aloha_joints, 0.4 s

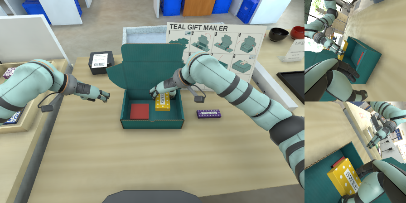R joints 56 38 -39 104 94 -84 -11, 496 -42 114, 26 0 -97, -1 100 0, 50, tips 13 11 105, 18 75 107, 3 73 105. L joints 37 61 -23 115 105 -77 -31, 477 204 123, 37 0 -93, 0 100 0, 30, tips 13 -18 104, 18 -61 105, 4 -60 105. Torso joints 231. Base. Head 0 45. Camera 147 1 547, 60 0 -80, 0 -100 0
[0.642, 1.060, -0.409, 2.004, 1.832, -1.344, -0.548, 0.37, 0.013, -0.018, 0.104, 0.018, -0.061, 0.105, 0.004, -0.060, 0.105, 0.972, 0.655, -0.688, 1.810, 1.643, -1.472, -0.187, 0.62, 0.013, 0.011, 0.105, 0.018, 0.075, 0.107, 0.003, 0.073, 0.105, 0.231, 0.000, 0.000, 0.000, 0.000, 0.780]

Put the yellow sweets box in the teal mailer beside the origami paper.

[0.642, 1.060, -0.410, 2.003, 1.832, -1.344, -0.548, 0.37, 0.013, -0.019, 0.104, 0.018, -0.061, 0.105, 0.004, -0.061, 0.105, 0.940, 0.644, -0.692, 1.799, 1.609, -1.448, -0.222, 0.44, 0.012, 0.028, 0.102, 0.017, 0.072, 0.108, 0.004, 0.060, 0.103, 0.231, 0.000, 0.000, 0.000, 0.001, 0.780]
